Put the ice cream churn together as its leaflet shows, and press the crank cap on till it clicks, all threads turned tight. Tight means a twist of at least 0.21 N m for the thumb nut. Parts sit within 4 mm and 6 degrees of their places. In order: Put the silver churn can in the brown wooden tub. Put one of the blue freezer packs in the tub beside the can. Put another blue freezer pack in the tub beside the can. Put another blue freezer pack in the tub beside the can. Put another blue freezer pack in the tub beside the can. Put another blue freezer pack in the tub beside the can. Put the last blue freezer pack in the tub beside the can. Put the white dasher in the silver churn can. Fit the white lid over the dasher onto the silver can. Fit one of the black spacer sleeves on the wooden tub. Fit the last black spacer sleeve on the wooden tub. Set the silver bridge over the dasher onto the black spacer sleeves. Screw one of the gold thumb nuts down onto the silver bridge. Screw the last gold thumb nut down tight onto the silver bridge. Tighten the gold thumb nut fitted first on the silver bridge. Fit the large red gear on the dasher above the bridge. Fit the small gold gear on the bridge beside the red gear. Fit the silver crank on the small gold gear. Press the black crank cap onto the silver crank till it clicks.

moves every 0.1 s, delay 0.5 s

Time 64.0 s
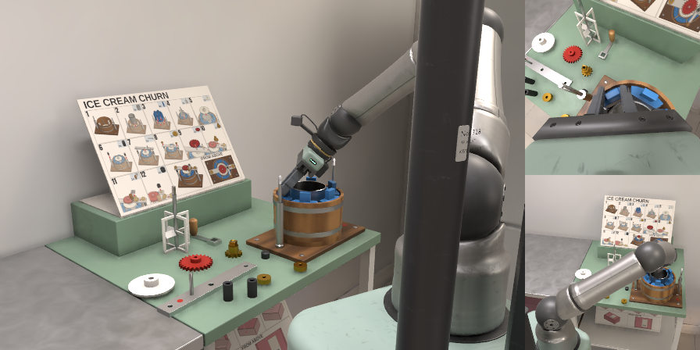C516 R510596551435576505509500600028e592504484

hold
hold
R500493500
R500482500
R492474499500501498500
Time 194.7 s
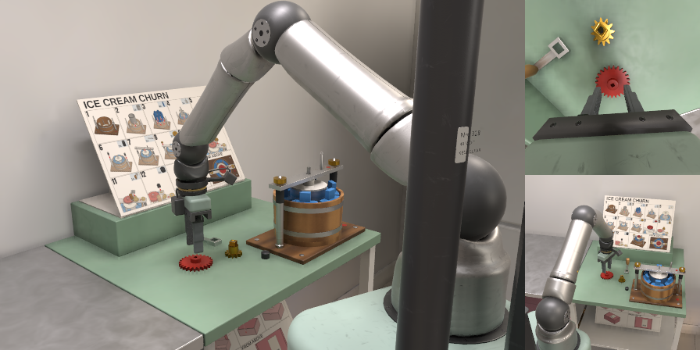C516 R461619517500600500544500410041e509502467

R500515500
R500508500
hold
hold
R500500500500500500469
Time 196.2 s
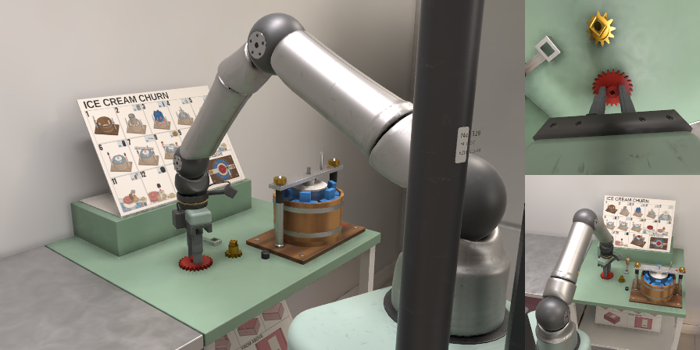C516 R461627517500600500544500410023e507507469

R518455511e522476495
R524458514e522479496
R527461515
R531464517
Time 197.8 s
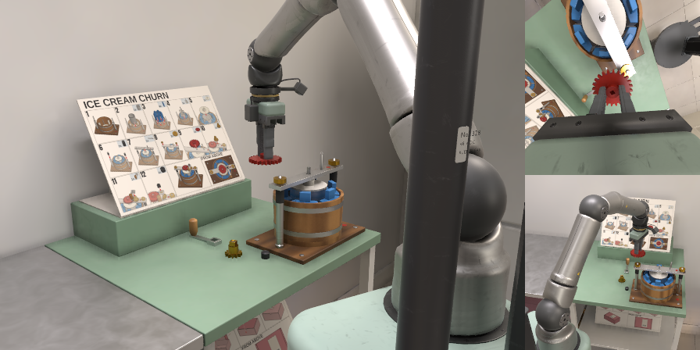C516 R506570543500600500544500410023e539481465

R513516507
R504510503
R501503501
hold
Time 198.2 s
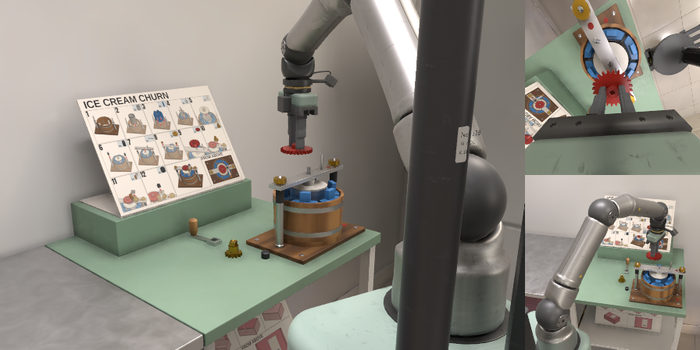C516 R522570553500600500544500410023e544483469

R500500499
R500501499500499500500
R500506500e504501502
R501511500
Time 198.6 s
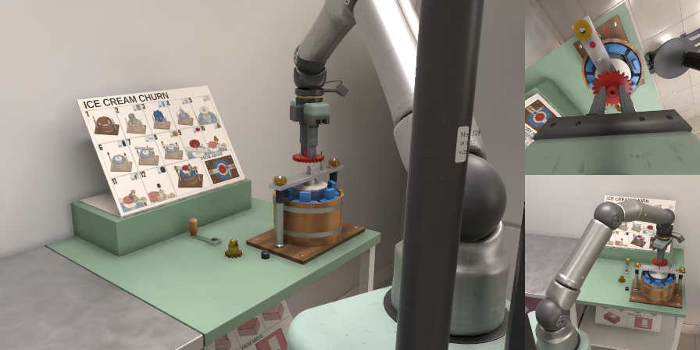C516 R527575556500600500544500410023e546486473

R501511500
R500509499
R500510499
R501511500
R500510500
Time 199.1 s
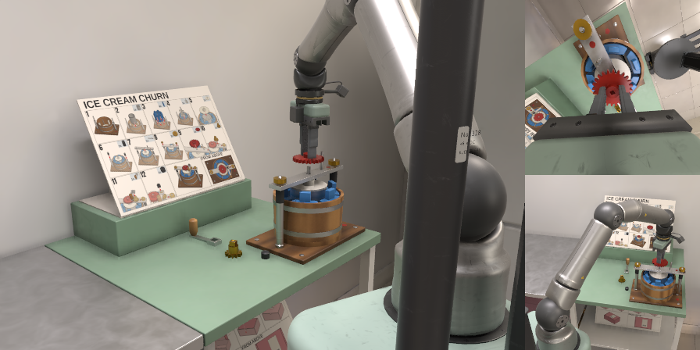C516 R527576556500600500545500411023e547486473

R500507500
R500503500
hold
hold
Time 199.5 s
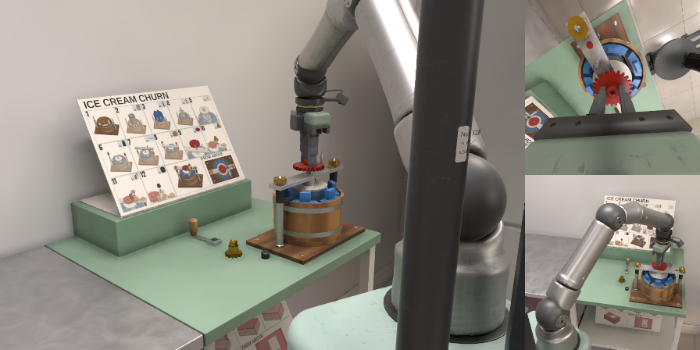C516 R527581556500600500545500411023e547487474

R500500500500499500510
R500500500500499500509
hold
hold
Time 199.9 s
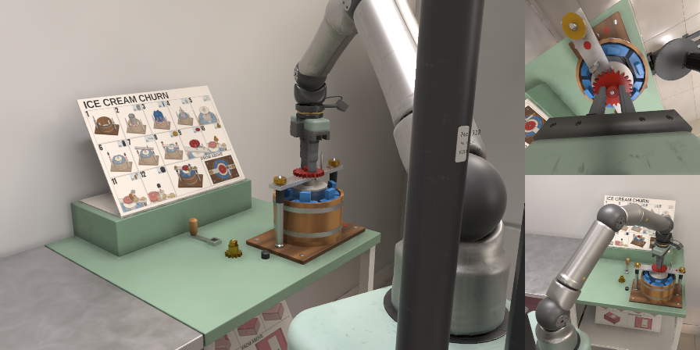C516 R527584556500600500545500411023e547488475

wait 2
R499494499
R497483498
R486478493500499500500
R470481484500496500500
R457488478500493500503
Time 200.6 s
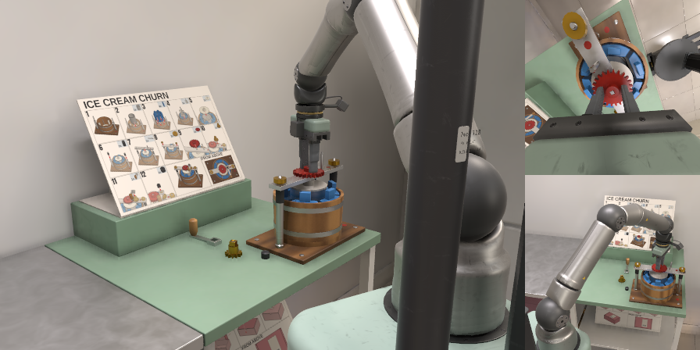C516 R527584556500600500546500411032e547488475

R454497475500491499500
R454506476500490500500
R454513476500490500500
R457520477500490500504
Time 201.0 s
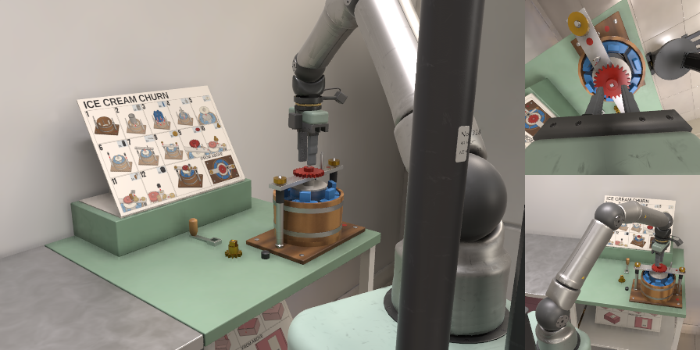C516 R525578554500600500546500411032e546486473

R460528478500489500500
R465535482499489500500
R471541485499491500500
R480546489500493500500
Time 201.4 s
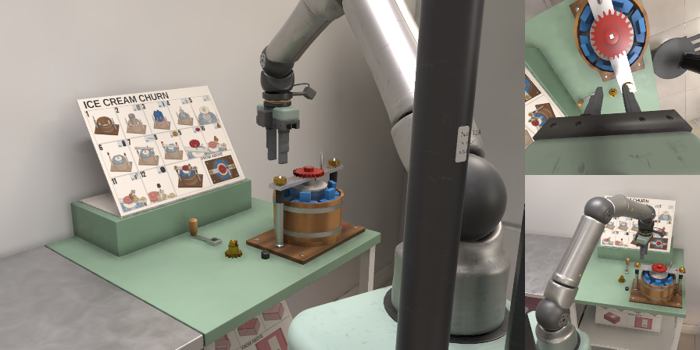C516 R503577542500600500559500419035e537482466

R488549493501495501500e490521515
R494545497500497501503
R499534499500499500500
R500520500
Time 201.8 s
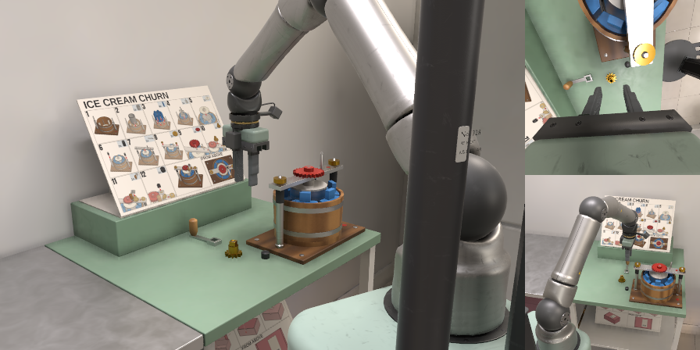C516 R488588533500600500570500428039e530486467

R500508500
hold
hold
R500500500
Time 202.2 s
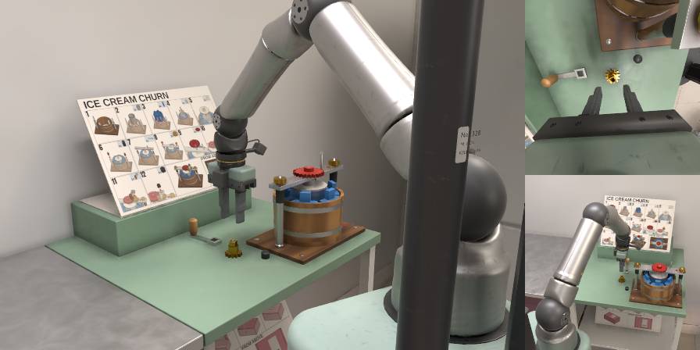C516 R482611530500600500576500434042e524497473

hold
hold
R501508500
R501516500
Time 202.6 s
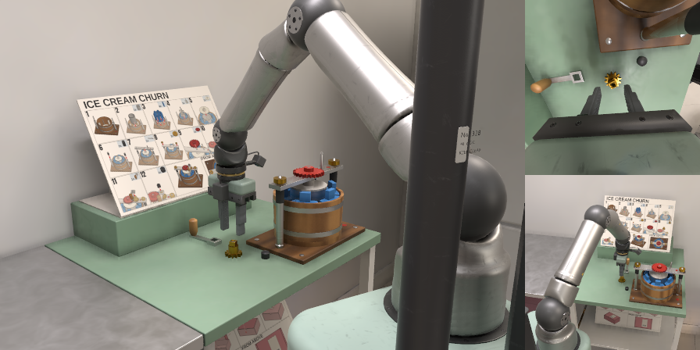C516 R482614530500600500575500434042e523498474

R500521500
R499521500
R500518500
R500513500
R500507499
hold
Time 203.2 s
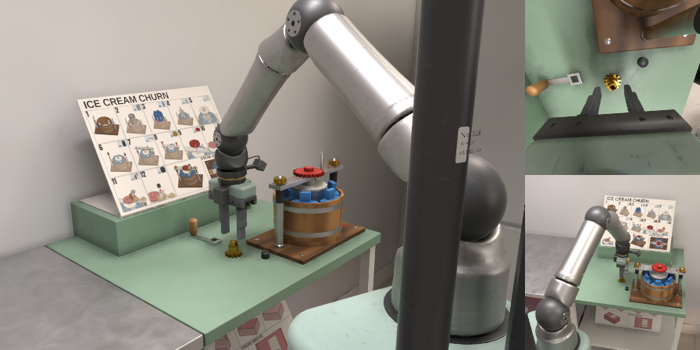C516 R482619530500600500575500434042e522501476

hold
R500499500500500500468
hold
hold
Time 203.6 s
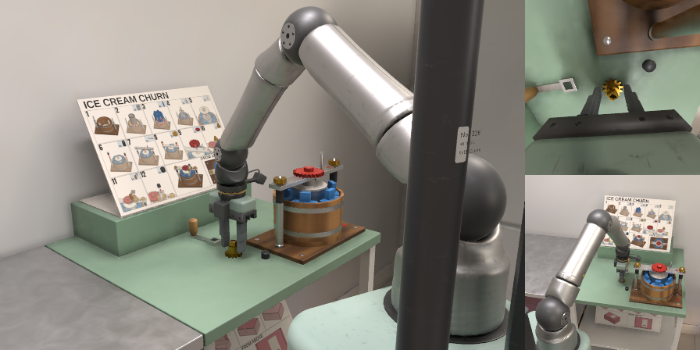C516 R482626530500600500575500434042e521504477

hold
hold
hold
R500488500
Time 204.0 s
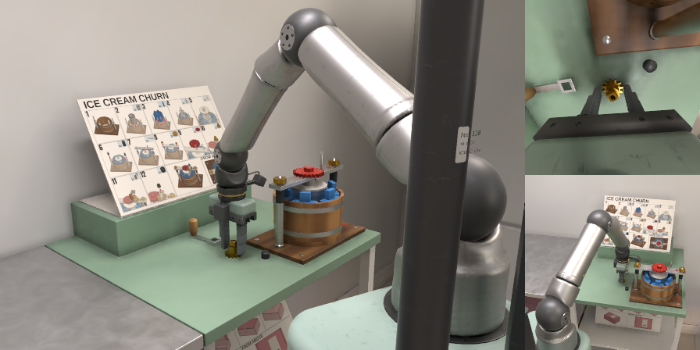C516 R482626530500600500575500434023e521504477

R500474500
R500460500
R500452501
R502447501
R505447503500501500500
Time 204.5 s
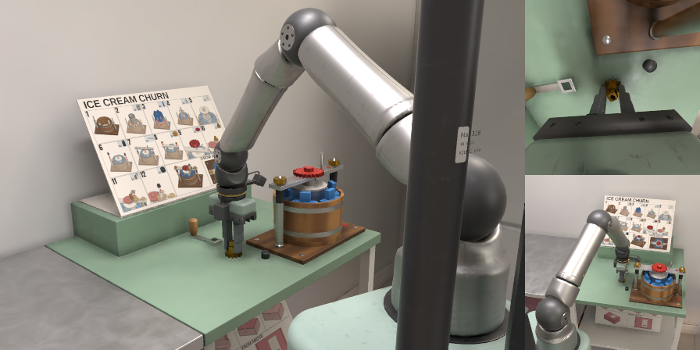C516 R482626530500600500575500434022e521504477

R513451508500504500500
R521455514499506500500e520484493
R529460519499507500500
R534465521500508500500
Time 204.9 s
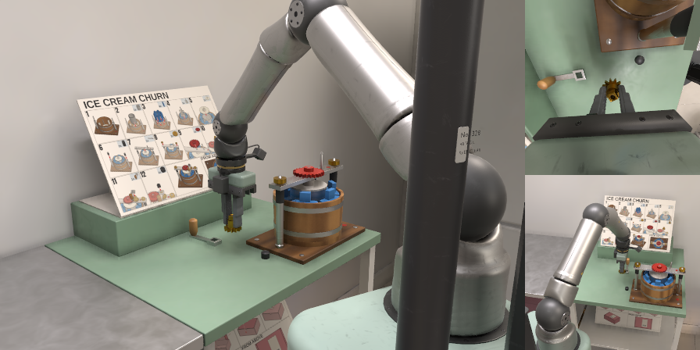C516 R482604530500600500575500434022e525492470

R537469523500509500500
R539473524500510500500
R541477526500510500500
R541479526500510500500
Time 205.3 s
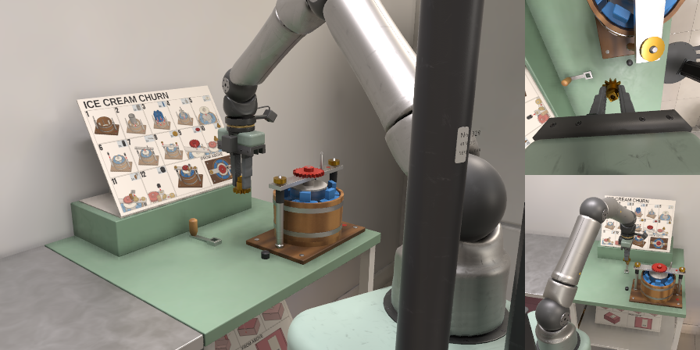C516 R489586535500600500571500430022e531486467

R543483527500509499500
R543486528500508499500
R544491528500508500500
R542496526500506500500
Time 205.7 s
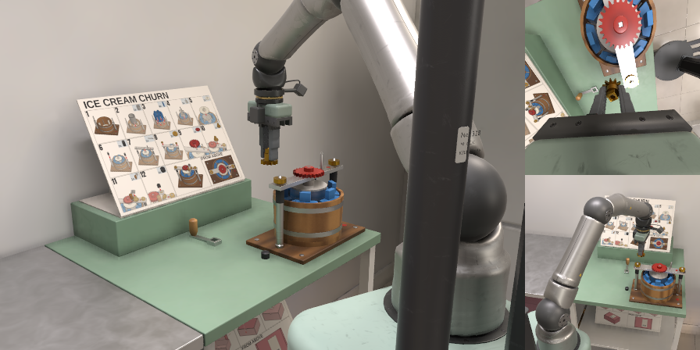C516 R508571547499600500559500419022e540483468

R532504520500503500500
R519510512
R509508505
hold
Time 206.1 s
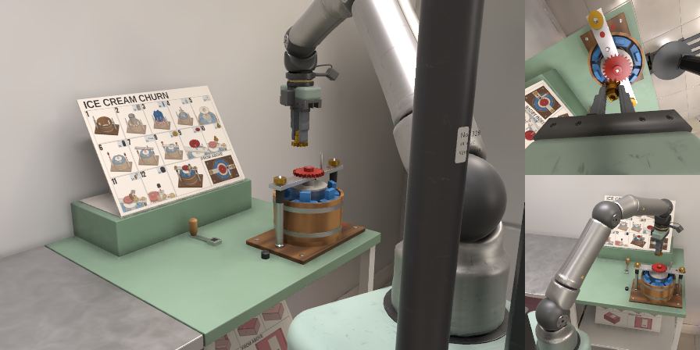C516 R524565558500600500549500413022e545485472

hold
hold
R499506500
R499512500
